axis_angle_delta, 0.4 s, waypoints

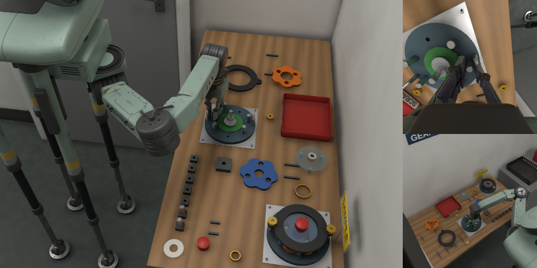R 552 85 50, 0 0 -100, -93 36 0, 19. Base. Camera 666 -957 1140, -10 65 -76, 99 15 0

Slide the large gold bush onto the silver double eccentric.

position: 0.3 -0.3 4.6; rotation: 0.03 -0.12 0.99 0.3
base: 0.0 0.0 0.0
